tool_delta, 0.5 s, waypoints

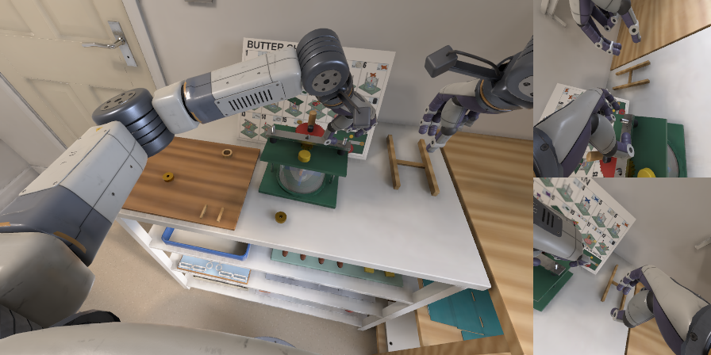R 317 300 348, 0 100 0, 28 0 96, 36, tips 15 22 124, 23 72 126, 6 72 125, -10 41 66, -21 39 59. L 178 360 406, -4 99 12, -93 0 -36, 31, tips 16 -16 108, 16 -79 110, 6 -44 74, -10 -40 66, -21 -39 60. Base. Head 12 51. Camera 532, 0 77 64, 100 0 0

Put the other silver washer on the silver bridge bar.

R500500500500500500501t500500500i500500500m500500500r500500500l500500499 L498478490500515500507t499505507i499495505m500500500r500500500l500500500 B500500500
